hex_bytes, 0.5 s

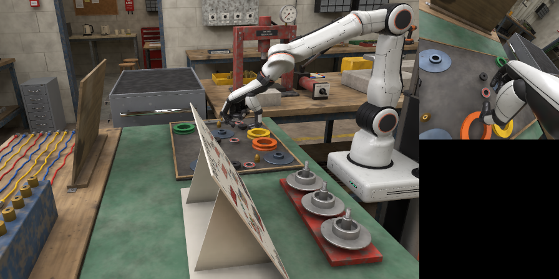R 109 423 1155, 1 100 -1, -88 1 47, 30, tips 23 31 156, 23 102 157, 9 62 106, -14 58 94, -30 56 84. Base. Camera 501, -1 37 93, 100 3 0

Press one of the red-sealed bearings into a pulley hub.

71394490E8027F289EC79800800800800800800800800800800800800800800800800800800
